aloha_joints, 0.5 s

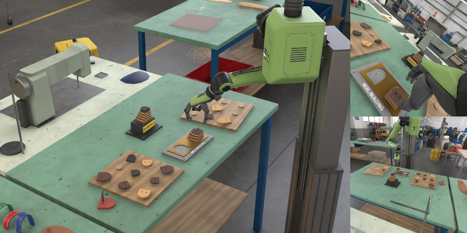R joints -29 30 121 -60 44, 341 -307 117, 1 -1 -100, 92 -38 2, 53, tips 15 13 124, 24 81 125, 6 81 125, -10 40 66. Torso joints 923. Base. Camera 613 1701 1283, -7 -87 -49, -100 9 -1
[-0.498, 0.519, 2.111, -1.043, 0.775, 0.56, 0.015, 0.013, 0.124, 0.024, 0.081, 0.125, 0.006, 0.081, 0.125, -0.010, 0.040, 0.066, 0.923, 0.000, 0.000, 0.000]

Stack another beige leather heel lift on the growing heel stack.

[-0.472, 0.500, 2.092, -1.054, 0.750, 0.56, 0.015, 0.012, 0.124, 0.024, 0.081, 0.125, 0.007, 0.081, 0.125, -0.010, 0.040, 0.065, 0.923, -0.080, 0.006, -0.164]
